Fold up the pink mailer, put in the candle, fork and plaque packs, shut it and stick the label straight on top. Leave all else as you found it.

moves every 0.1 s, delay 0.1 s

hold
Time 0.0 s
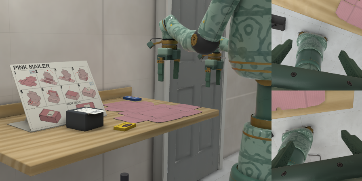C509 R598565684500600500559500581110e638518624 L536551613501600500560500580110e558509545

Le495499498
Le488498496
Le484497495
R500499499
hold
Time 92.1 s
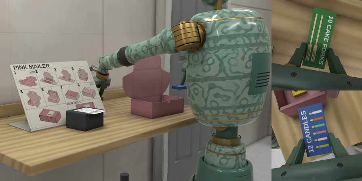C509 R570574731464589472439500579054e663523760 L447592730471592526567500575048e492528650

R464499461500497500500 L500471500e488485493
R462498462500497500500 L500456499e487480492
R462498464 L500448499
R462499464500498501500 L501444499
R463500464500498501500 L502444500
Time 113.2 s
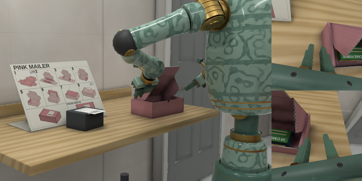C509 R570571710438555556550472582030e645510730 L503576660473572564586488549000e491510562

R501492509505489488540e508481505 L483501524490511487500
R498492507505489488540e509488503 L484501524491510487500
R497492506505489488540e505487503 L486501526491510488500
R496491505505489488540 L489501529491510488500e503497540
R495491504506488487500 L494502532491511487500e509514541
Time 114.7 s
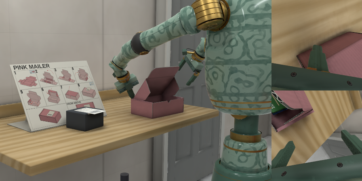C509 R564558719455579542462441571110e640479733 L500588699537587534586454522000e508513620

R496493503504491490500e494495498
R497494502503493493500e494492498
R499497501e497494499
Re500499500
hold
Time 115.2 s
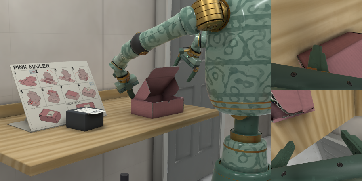C509 R563555720462583541444444561110e637475732 L500588699537587534586455522000e507513619

hold
R501500499
hold
R495498497498500498500 L502500500
R485495494495500495500 L504501499
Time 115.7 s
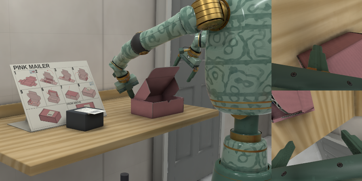C509 R562555721462583541444444561110e637475732 L500588699537587534586455522000e507513620

R474494486494500494500 L505502499
R465493477494500494500 L505503499
R462495471496500496500 L506503499
R462497468 L506503498
R463499466
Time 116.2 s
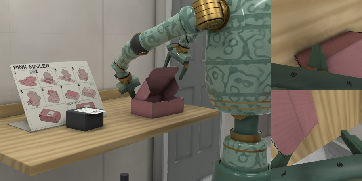C509 R548553712470589533439455566110e620471726 L503590699537587534586455522000e507513619

R463500466 L502500499
R464500466
R464499467
R469499470
R476499477
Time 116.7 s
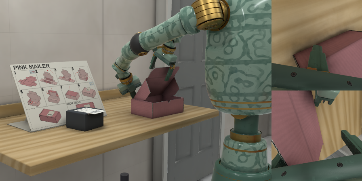C509 R528553693470590533439456566110e599473712 L504590699537587534587455522000e506514618

R485504488500499501500
R491511499501499502500
R499518500503500504500
R507525493506500506500
R509526491509500508500e492509491
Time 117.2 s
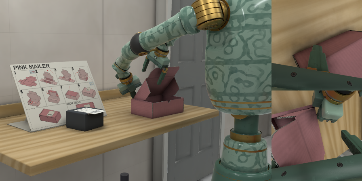C509 R521557687468588535440453565110e592478705 L504590699537587534586455522000e506514618

R505525496512500510500
R499520502512500511500e493519492
R496516506510500510500e498526498
R494512508509500508500e501529500
R495509507509500508500e503529501
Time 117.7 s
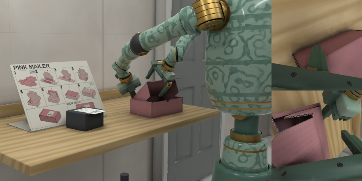C509 R523568684455575549449434555110e589486701 L503590699536587534587455522000e506514618

R494508508511500510500e505532501
R491509512514500512500e505537497
R489507515515500513500e504534494
R488504515515500514500e504531493
R496499506507500507500e505519499
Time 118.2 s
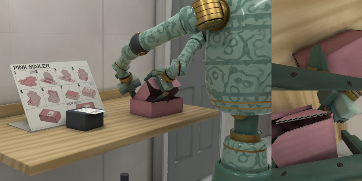C509 R519572689443554562463416540110e590503700 L503590699536587534587455522000e506513618

R509496491496500497500e506501507
R519486481490500490500e506487513
R523475477488500489500e505478515
R527471471488500489500e503477512
R532473464488500489490e500479507
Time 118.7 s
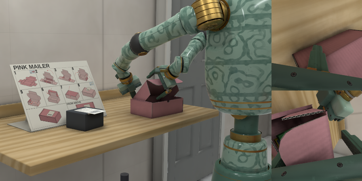C509 R524567684446560558459420544110e593503704 L504590699537587534586455522000e506514618

R528474469489500489500
R517471483489500489464
R506469495489500490500
R500471501490500490500
R498478502492500492500
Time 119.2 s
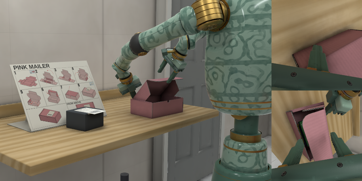C509 R535552672459580543445440559064e594491708 L504590699537587534586455522000e506514618

hold
hold
R498501503501500501496
R487507515503499502500
R478515526504499504500
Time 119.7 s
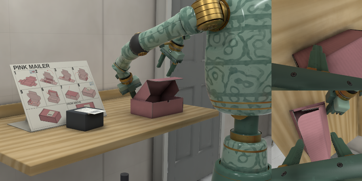C509 R534547673464585538442448562062e596488710 L504590699537587534586455522000e506514618

R484523519503499503500
R496527507
R499526502
R497522504500500501494
R494518507
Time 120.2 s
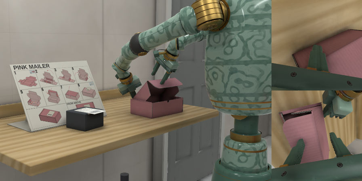C509 R528558680461583540443444560060e597497710 L504590699537587534587455522000e506514618

R493515508502500501496
R496515505506500505500
R500516501510500509492
R503516497 L501500500
R506518494500500500490
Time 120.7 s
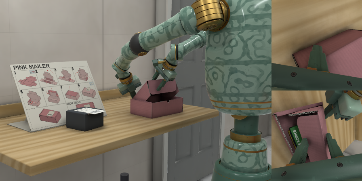C509 R526567682456577546447436555043e597504708 L504590699537587534587455522000e506514618

R507516494497500498490
R507513493497500497497
R507511494496500495500
R508509493493500493500
R510505490489500491500
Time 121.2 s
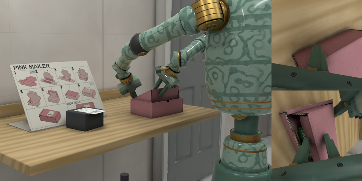C509 R529575679458580544445439557034e597508706 L504590699537587534586455522000e506514618

R512504487487500489510
R511509488491500491500
R508516491496500496515
R504521495501500501500
R502521497504500504500
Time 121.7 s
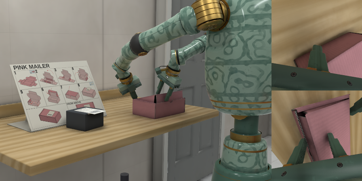C509 R534579674470590531437457565050e599510707 L504590699537587534586455522000e506514618

R501518498
R501514499
R501508500
hold
hold
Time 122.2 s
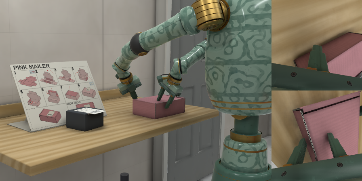C509 R534587673466587535439451563051e599515704 L504590699537587534587455522000e506514618

R502489499 L496489493500498500500
R503475501498500498500 L492476485500497500500
R506467513496500496500 L488464478500497500500e471472468
R512469527493499493480 L488461474500499502500e473468467
R516476540491499491500 L487469470500502507500
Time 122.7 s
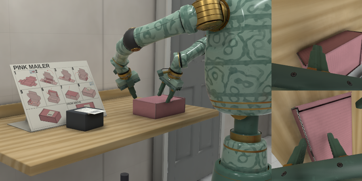C509 R536579675469589532438455564050e600510709 L501582694535587535586455525000e498507609

R517483547490499490500 L488483465500505513540
R517486549489499489500 L489495464500506516500
R518486549489499489500 L491501466500506517500
R519486549489499489500 L491502468500506517500
R518487546489499489500 L491502469500506517500
